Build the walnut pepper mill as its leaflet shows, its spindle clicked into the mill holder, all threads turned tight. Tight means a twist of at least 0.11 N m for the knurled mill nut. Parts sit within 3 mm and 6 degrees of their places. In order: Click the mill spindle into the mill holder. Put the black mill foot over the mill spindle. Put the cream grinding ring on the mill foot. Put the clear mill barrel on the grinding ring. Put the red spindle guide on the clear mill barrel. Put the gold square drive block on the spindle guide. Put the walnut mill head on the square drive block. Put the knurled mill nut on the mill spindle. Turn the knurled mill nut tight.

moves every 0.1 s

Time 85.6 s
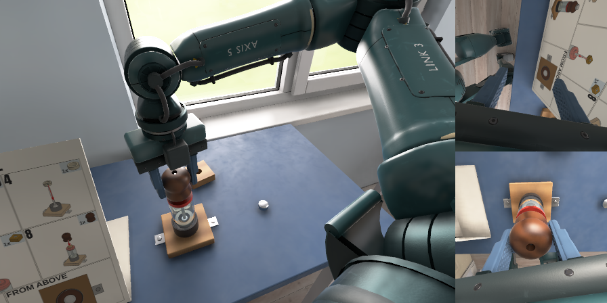C540 R477578317500600501586500551051e548512337 L428574266500600500470500596066e382506208 E465540

R500502500500516499500
R500503500500517500500
R501503500500517500500
R501502500500516500500
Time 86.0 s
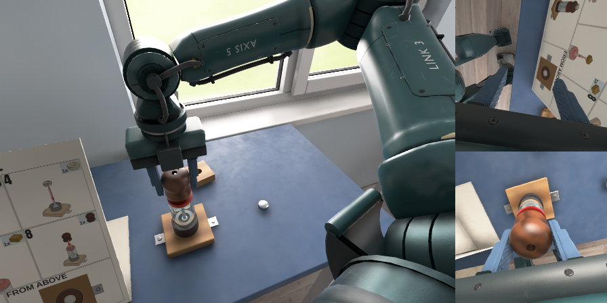C540 R477579317500600501596499529051e548511336 L428574266500600500470500596066e382506208 E465540

R500501500500516500500
R500500500500516500500
R500501500500516500500
R500503500500516500500
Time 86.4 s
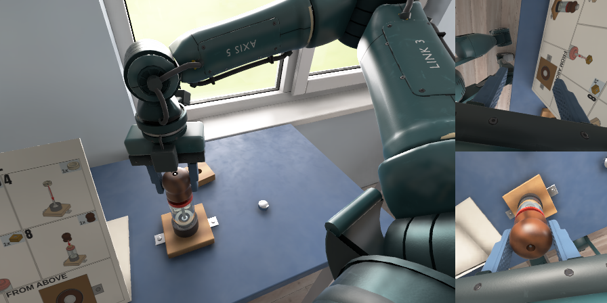C540 R477579317500600501600500505051e548511336 L428574266500600500470500596066e382506208 E465540

R500503500500517500500
R500503500500517500500
R500500500500499500500
hold
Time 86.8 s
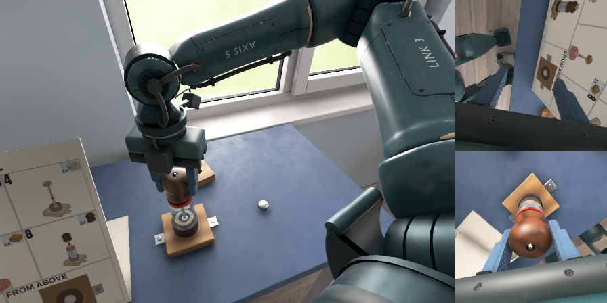C540 R477580317500600501599500490050e547510336 L428574266500600500470500596066e382506208 E465540

R500499500500496500504
R500500500500500500500
hold
hold
R500501500500496500500
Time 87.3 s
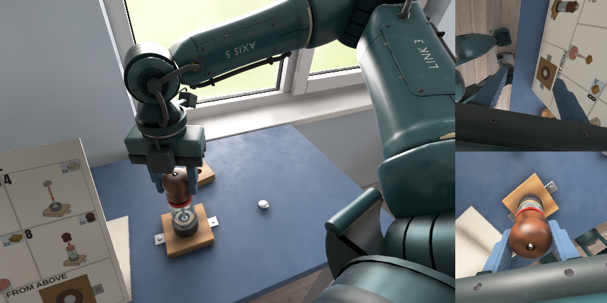C540 R477580317500600501600500494050e547511336 L428574266500600500470500596066e382506208 E465540

R500502500500490500500
R500503500500486500500
R500504500500485500500
R500503500500489500500
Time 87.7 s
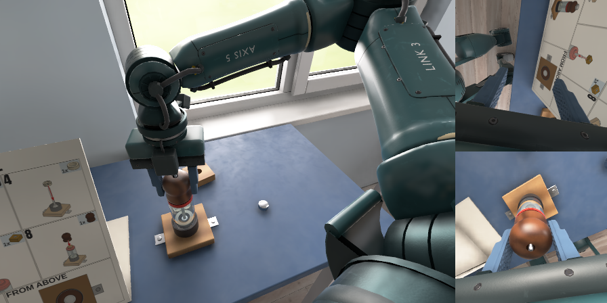C540 R477581317500600501599500512050e547512337 L428574266500600500470500596066e382506208 E465540

hold
hold
R500501500500500500520
R500500500
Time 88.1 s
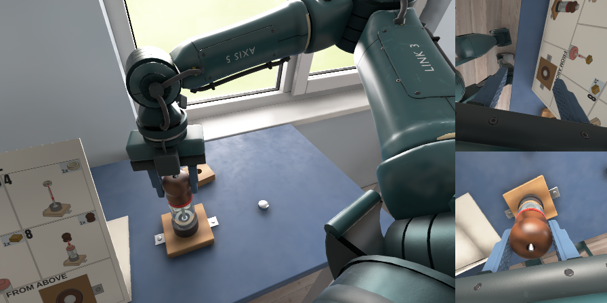C540 R477581317500600501599500516053e547513337 L428574266500600500470500596066e382506208 E465540

hold
hold
hold
hold
hold
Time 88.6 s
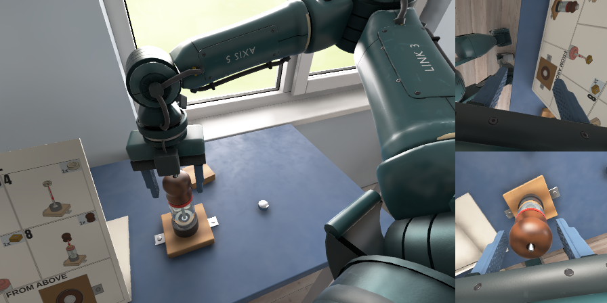C540 R477581317500600501599500516070e547513337 L428574266500600500470500596066e382506208 E465540

R500488500
R501474500500499500500
R503465501500494500500
R506463502500487500500
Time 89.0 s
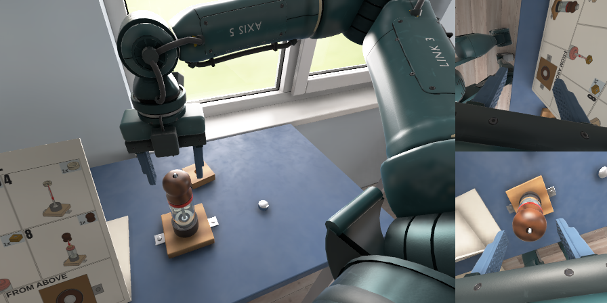C540 R478570317500600501597500522070e550510335 L428574266500600500470500596066e382506208 E465540

R516471506500478500500e520495495
R526482509500471499500
R532493510500467499500
R532503510500467499474
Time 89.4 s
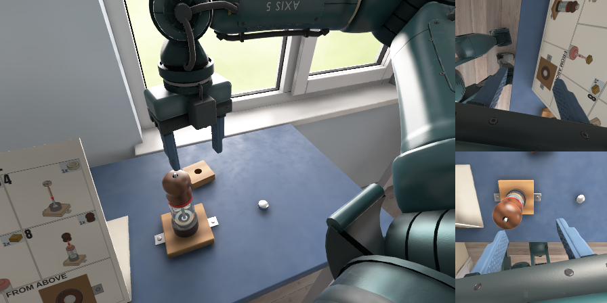C540 R489563321500600501579500561070e560511334 L428574266501600500470500596066e382506208 E465540

R530510510500467500500
R527514509500466500500
R526516508500466499500
R524517508500466499500e525515494
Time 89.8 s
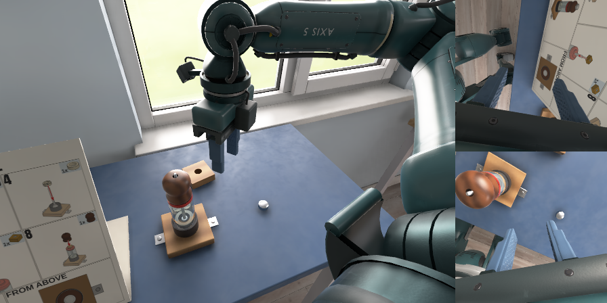C540 R500569325500600500541500591044e573520333 L428574266501600500470500596066e382506208 E465540

R522518508500466499500
R521519508500466500500
R521521508500466500500
R520522508500466499500
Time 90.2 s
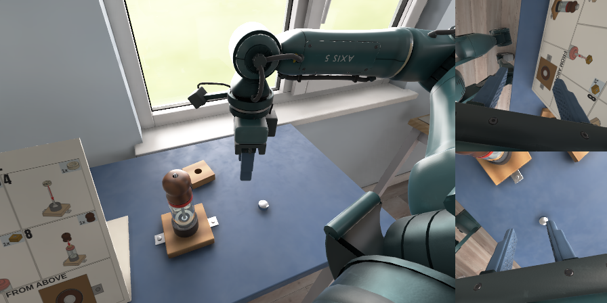C540 R509578328499600500492500600044e583527330 L428574266501600500470500596066e382506208 E465540

R519523507500466499500
R518524507500466500500
R517526507500466500500
R517529508500466499500
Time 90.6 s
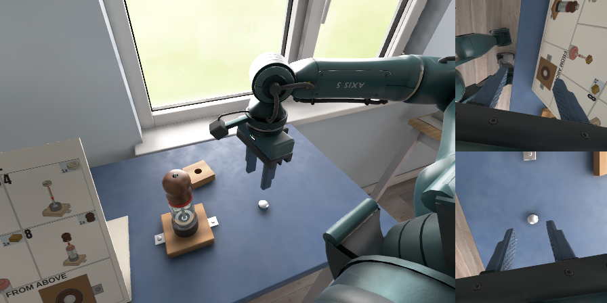C540 R517589331500600500445500584044e591534326 L428574266501600500470500596066e382506208 E465540

R516532507500466499500
R515534507500467500500
R511532505500472500500
R507527504501479500500
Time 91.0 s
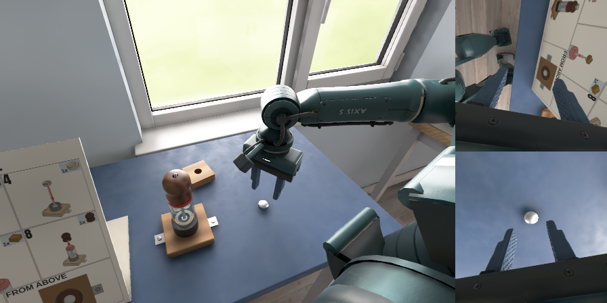C540 R522603334500600500415500552044e595539323 L428574266500600500470500596066e382506208 E465540

R503516502501488500500
R501505500500496500500
hold
R500499500
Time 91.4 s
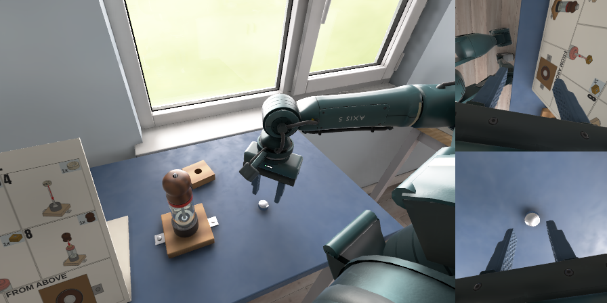C540 R523605334500600500411500546044e596540322 L428574266500600500470500596066e382506208 E465540

R500501500e498496500
R499511500
R498521500
R498525499
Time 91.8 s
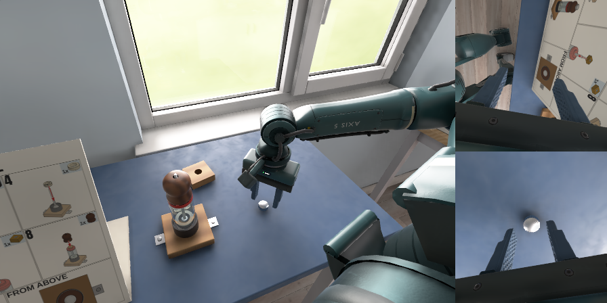C540 R522612334500600500411500546044e595540323 L428574266500600500470500596066e382506208 E465540

R499521499
R500513499
hold
hold
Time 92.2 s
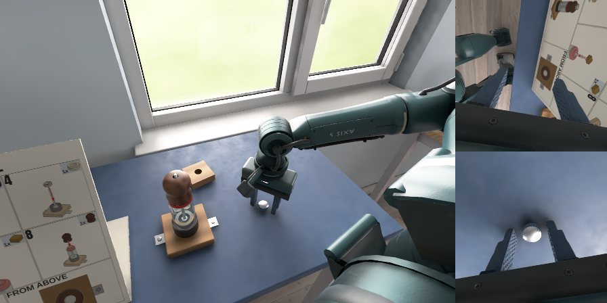C540 R522616334500600500411500546044e593541325 L428574266500600500470500596066e382506208 E465540

R500499500500500500471
hold
R500500500
hold
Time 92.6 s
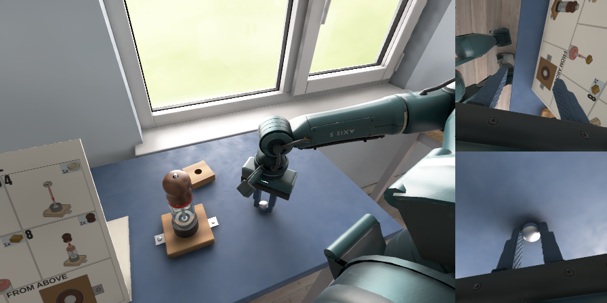C540 R522616334500600500411500546025e594541325 L428574266500600500470500596066e382506208 E465540

hold
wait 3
R499488500
R497473500500499500500
R490461499500493500500
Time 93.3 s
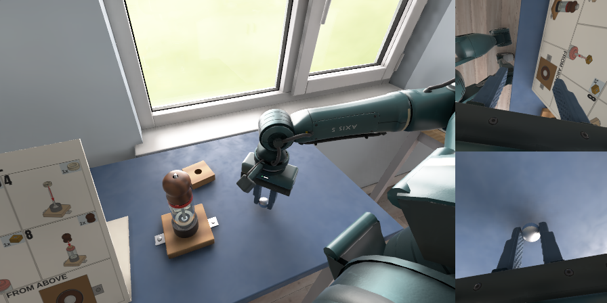C540 R522611334500600500411500546024e594540324 L428574266500600500470500596066e382506208 E465540

R483456497500486500500
R477455496500480500500e483482512
R474455495500475500500
R471456494500471499500
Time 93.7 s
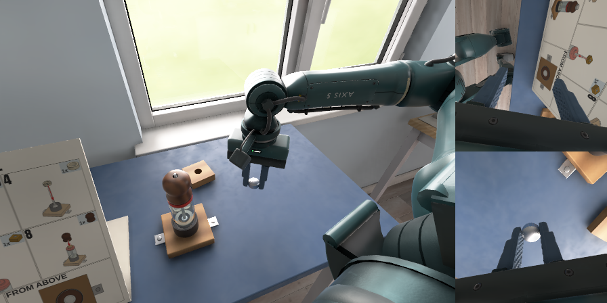C540 R513591332500600500402499520024e588533328 L428574266500600500470500596066e382506208 E465540

R469458493500469499500
R467460492500469500500
R465462491499468500500
R463465489499468500500
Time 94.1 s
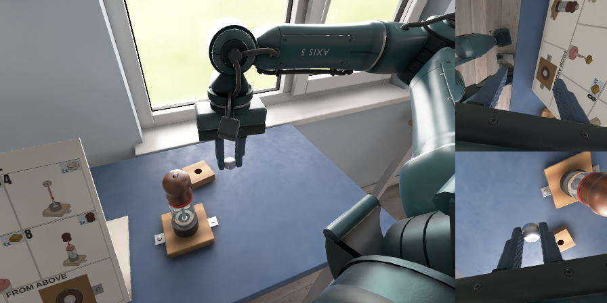C540 R499574329500600500404500473024e573524335 L428574266500600500470500596066e382505208 E465540

R460469487500470500500e458477508
R457477485500473500500e455479506
R456485483500476501500e454484504
R465498485500483501500
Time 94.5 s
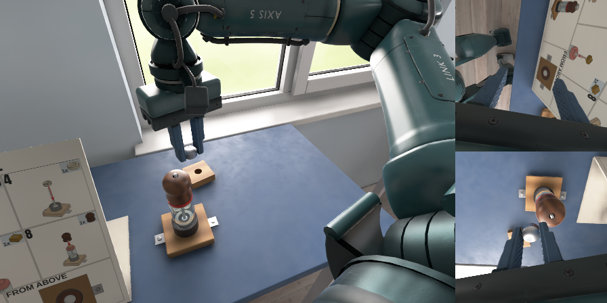C540 R481563322500600500423500437024e554516337 L428574266500600500470500596066e382505208 E465540

R478508490500490501500
R489509495
R496504499500499500500
R500500500
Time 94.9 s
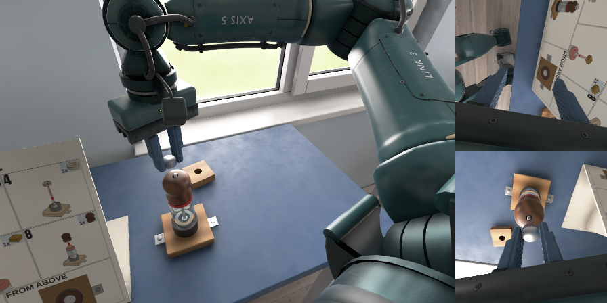C540 R475566319500600500429500430024e547516338 L428574266500600500470500596066e382506208 E465540

R501500500500500500500
R501501500
R504505497
R507509493
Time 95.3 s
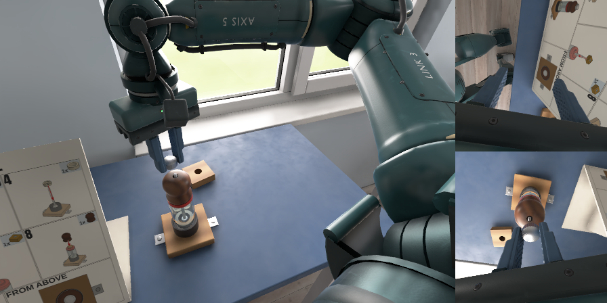C540 R476566319500600500429500430024e548516338 L428574266501600500470500596066e382506208 E465540

R506508494
hold
hold
hold
R500501500
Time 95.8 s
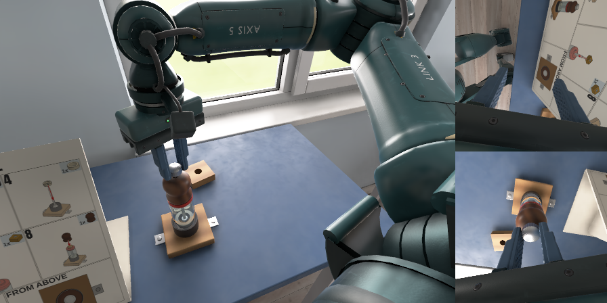C540 R477568318500600500429500430024e549517338 L428574266501600500470500596066e382506208 E465540

R500503501
R500505501
R500505500
R500500500
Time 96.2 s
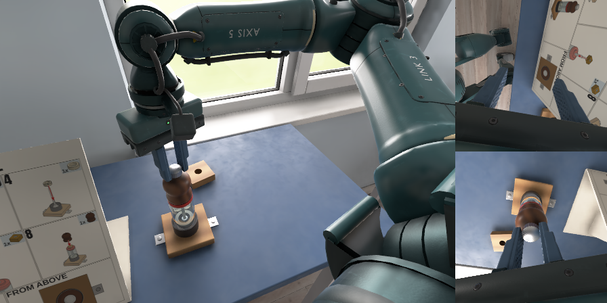C540 R477569318500600500429500430024e549518339 L428574266500600500470500596066e382506208 E465540

hold
hold
hold
hold
R500501500500524500500
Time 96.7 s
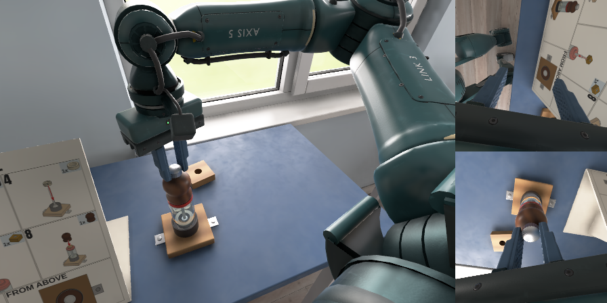C540 R477569318500600500426500432024e549518339 L428574266500600500470500596066e382506208 E465540

R500501500500549500500e501491497
R499501500500559500500
R499501500500557500500
R499501500500544500500
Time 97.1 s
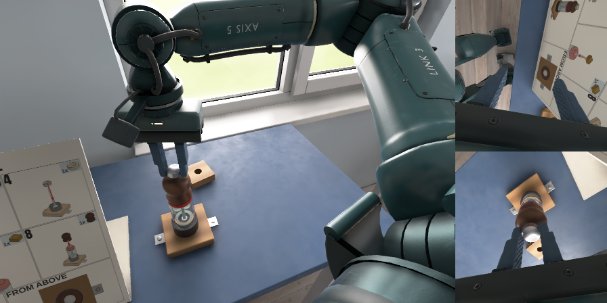C540 R477569318500600500400500508024e549514337 L428574266500600500470500596066e382506208 E465540

R499501500500529501500e501495498
R499501500500521501500
R499501500500520501500
R499501500500520500500
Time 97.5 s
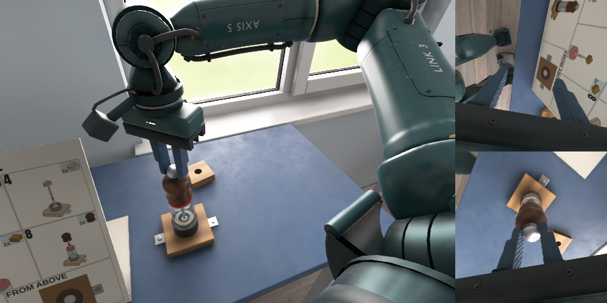C540 R477569318500600500408500540024e549512337 L428574266500600500470500596066e382506208 E465540

R499501500500522500500e500494498
R499501501500536501500
R498502501500551501500
R498502501500558501500e500488494
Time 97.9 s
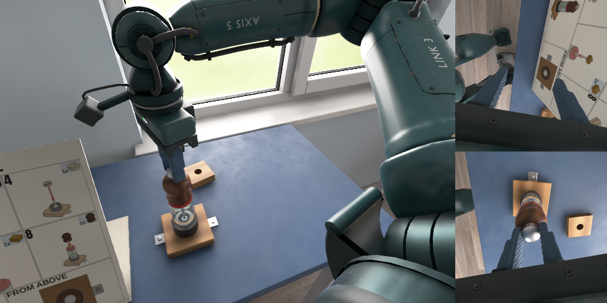C540 R477570318500600500447500585024e549510336 L428574266500600500470500596066e381506208 E465540

R498502501500557501500
R499502502500544500500
R499502502500529500500
R498502502500521500500
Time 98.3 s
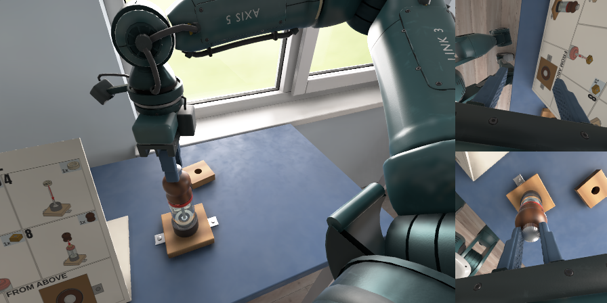C540 R477569318500600499502501600024e549506334 L428574266500600500470500596066e382506208 E465540

R499501502501520501500
R499501502501520501500e500493496
R499501502501522500500
R499501502501536500500
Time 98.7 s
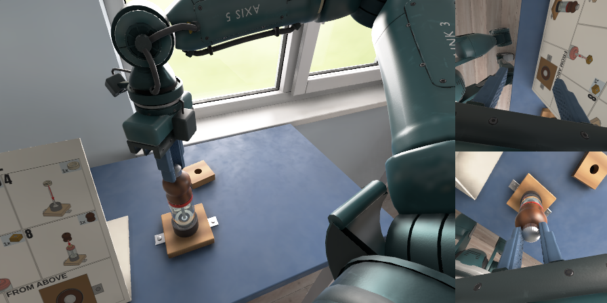C540 R477569318500600500534500594024e549504333 L428574266500600500470500596066e382506208 E465540

R500501503501551500500
R500501503501559500500e499485491
R500500503501559500500
R500500503501560500500
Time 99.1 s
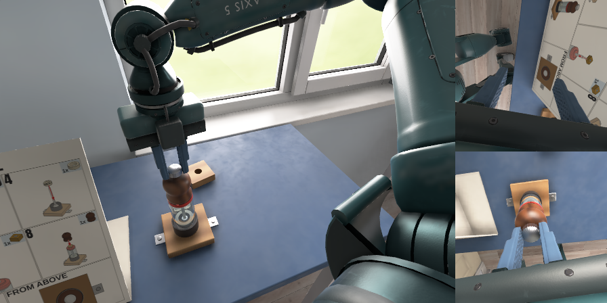C540 R477569318500600499593500536024e549498329 L428574266500600500470500596066e382506208 E465540

R501500503501560500500e498483488
R501500502501560500500
R501499502501560500500
R501499502500561500500e499491492
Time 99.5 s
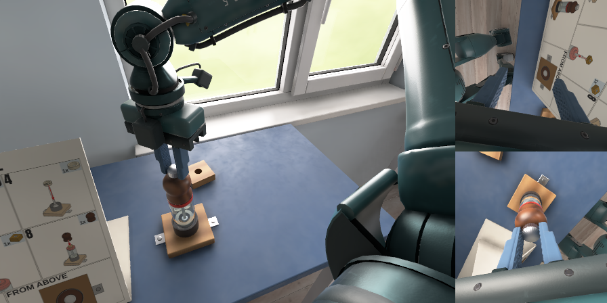C540 R477569318500600500587500451024e548492324 L428574266501600500470500596066e382506208 E465540

R502499502500556500500
R502499502501536500500
R501499502501514499500
hold
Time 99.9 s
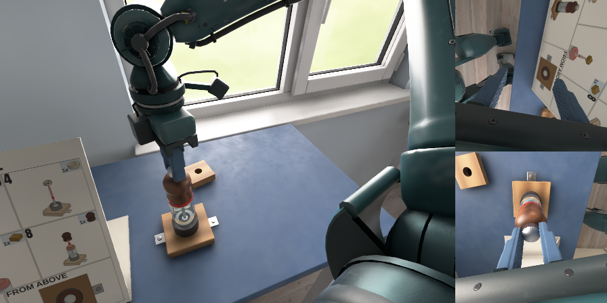C540 R477569318500600499557500418024e547489322 L428574266501600500470500596066e382505208 E465540

hold
R500500500500500500500
hold
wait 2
R501500501500499500510
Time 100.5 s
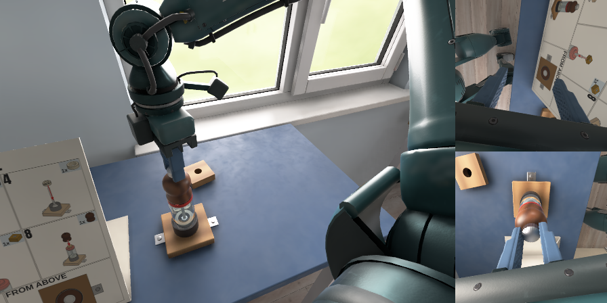C540 R477569318500600500557500418024e547489322 L428574266500600500470500596066e382505208 E465540

R501500501500500500508
R500500500500500500500
hold
R500500500500498500500
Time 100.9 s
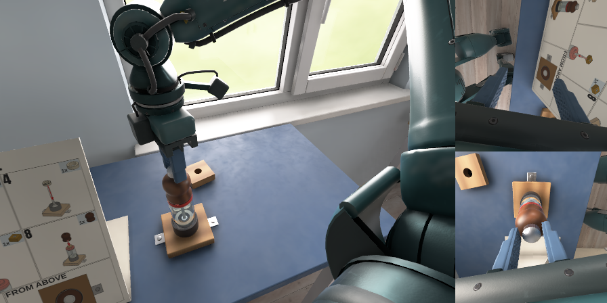C540 R477569318500600500557500418032e547489322 L428574266500600500470500596066e382505208 E465540

R500501500500480500500
R500501501500458500500
R500501501500446500500
R499500500500443500500
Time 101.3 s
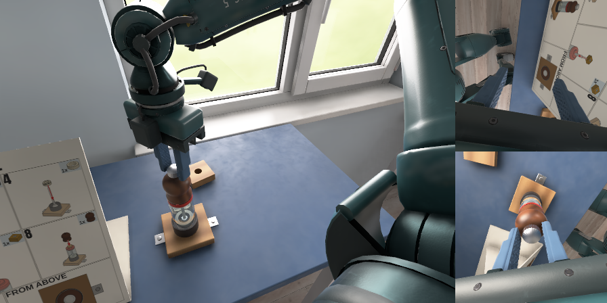C540 R477569318500600500590500456032e548494326 L428574266500600500470500596066e382505208 E465540

R499500499501443500500
R499500500501443500500e501512508
R500500500500443500500
R500500500500443500500
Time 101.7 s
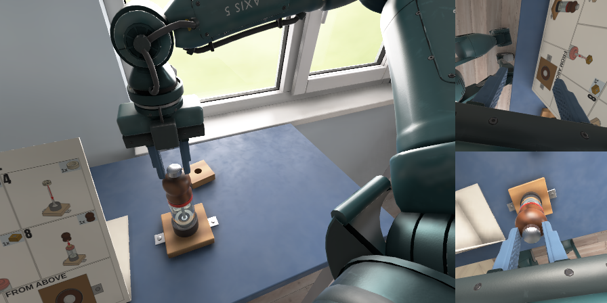C540 R477569318500600500592500539032e549500330 L428574266500600500470500596066e382505208 E465540

R500500500500443500500
R500500500500443499500e500511507
R500500500500443500500
R500500500500443500500
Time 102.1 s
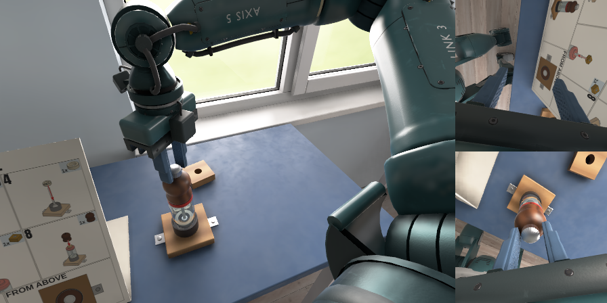C540 R477569318500600500533500594032e549506334 L428574266500600500470500596066e382505208 E465540

R500501500500442500500e500511505
R499500500500443500500
R500500500500443500500
R500500500500443500500
